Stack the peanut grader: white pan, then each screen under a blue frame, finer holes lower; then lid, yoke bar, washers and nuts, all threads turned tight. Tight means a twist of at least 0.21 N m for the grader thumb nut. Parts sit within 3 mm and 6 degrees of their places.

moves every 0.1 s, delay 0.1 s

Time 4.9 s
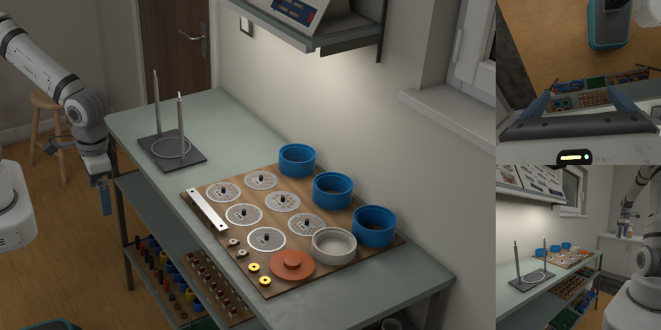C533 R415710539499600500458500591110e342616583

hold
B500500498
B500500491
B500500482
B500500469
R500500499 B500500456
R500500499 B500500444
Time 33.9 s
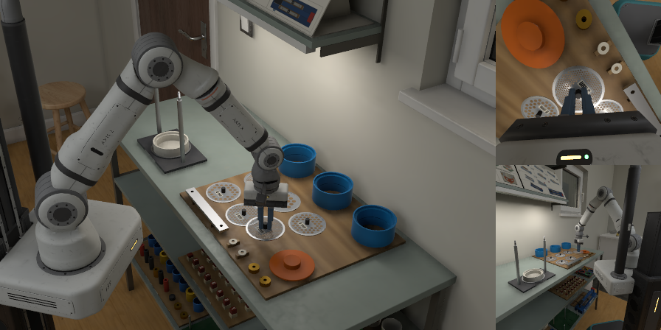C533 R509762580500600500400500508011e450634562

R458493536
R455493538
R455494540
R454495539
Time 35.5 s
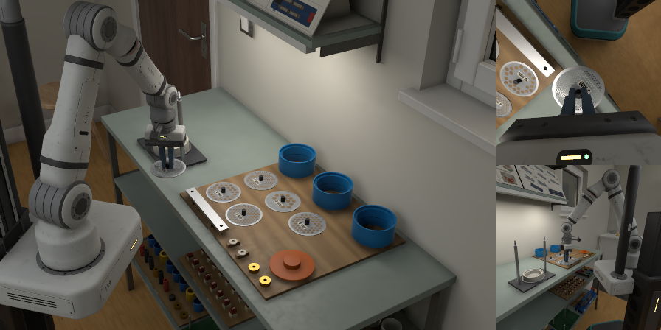C533 R438754641501600499400501508011e412624586

R464497548
R468497551
R474498553
R484499554
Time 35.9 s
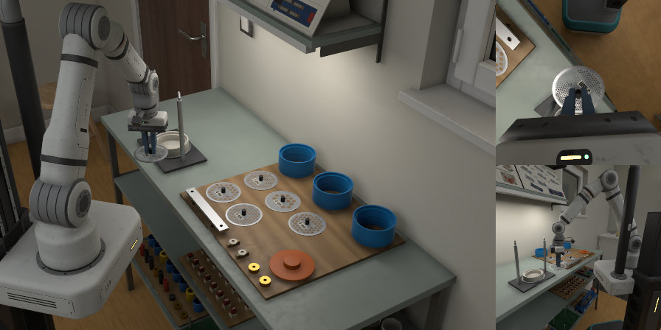C533 R424753660501600499400501508011e406628595

R495500554
R512502552501500501500
R525505548
R535508540
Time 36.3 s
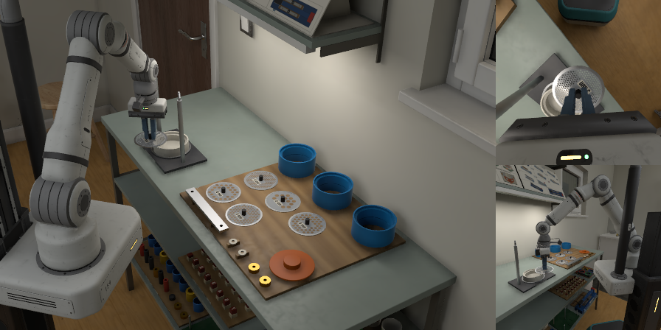C533 R424753681500600499400500508011e405637608

R535511531
R526517519
R515521509
R505519502
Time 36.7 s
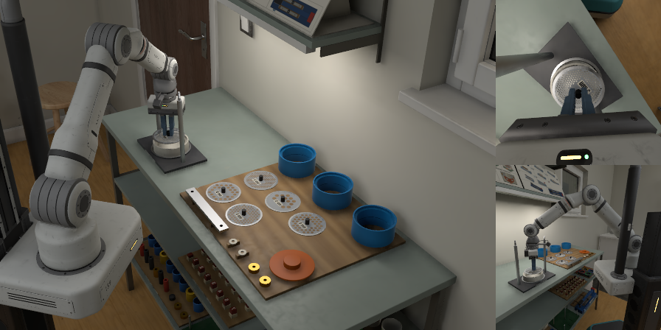C533 R436760693500600500400500508011e413650619

R501513501
R500507500
hold
hold
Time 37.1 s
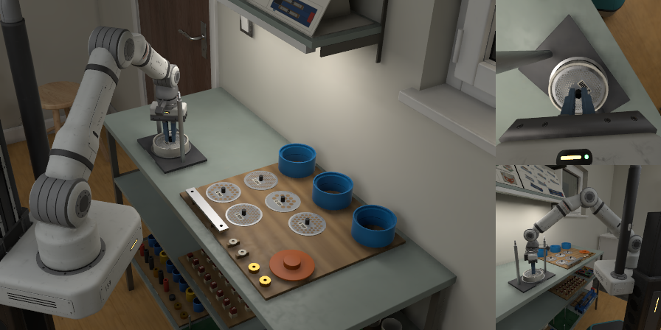C533 R437764693500600500400500508011e414652620

hold
R500500500500500500517
hold
hold
hold
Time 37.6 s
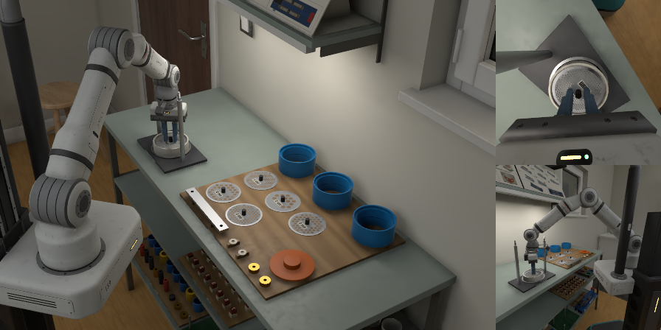C533 R437764693500600500400500508028e414652620

hold
hold
R500494499
R500483499
R494476496
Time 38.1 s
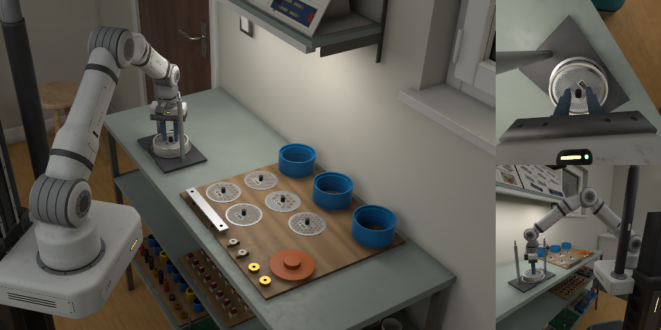C533 R437762693500600500400500508028e413651620

R484477490
R473482480
R467483470
R469484461
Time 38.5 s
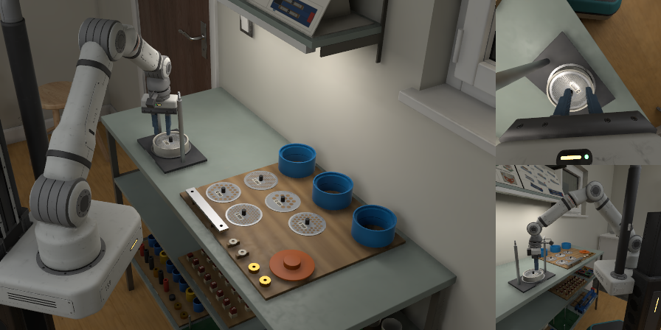C533 R429754688500600500400500508028e410644614

R477486455
R490489451
R501491449
R511494454
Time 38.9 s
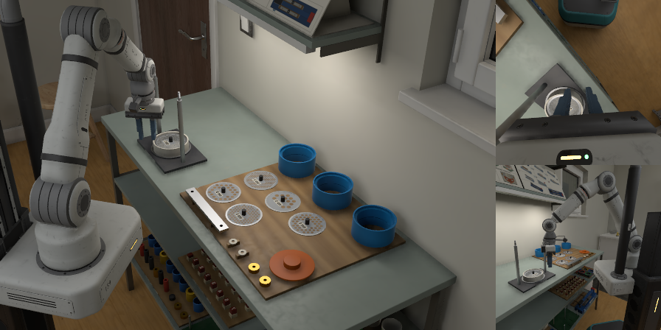C533 R422748667500600500400500508028e404629597

R518496465
R529498475
R541498482
R551498486
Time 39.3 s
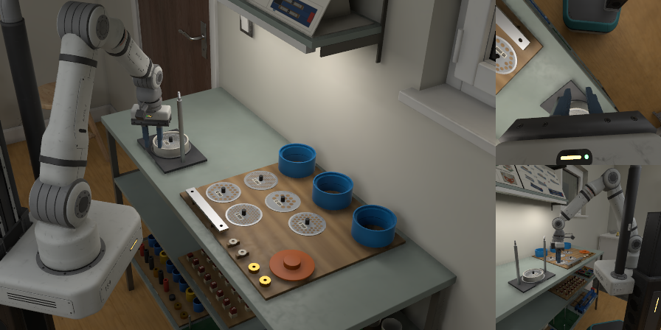C533 R431747656500600500400500508028e406626591

R556498492
R557499497
R557499500
R557499503
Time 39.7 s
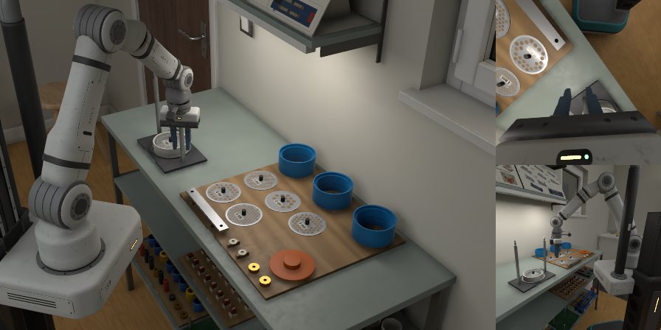C533 R455746653499600500400499508028e418629591

R557499505500500499500
R556500506
R556500507
R556500508
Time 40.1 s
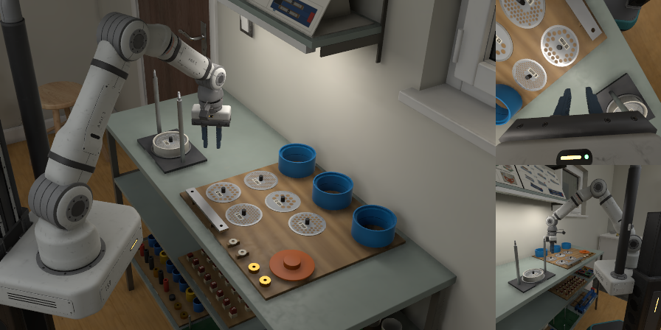C533 R475746655499600500400499508028e427634594

R556501510
R556501510
R556501510
R556502510
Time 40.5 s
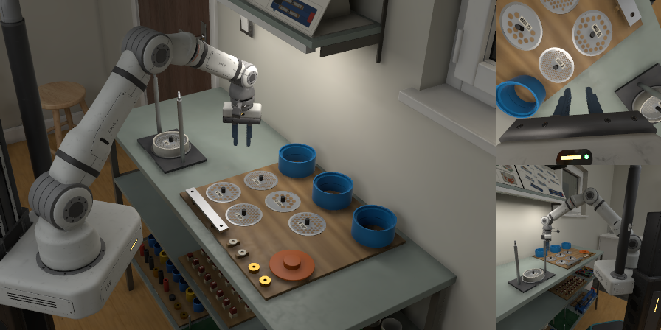C533 R501747660499600500400499508028e443647599

R555504511
R549506510
R538508508
R525508505
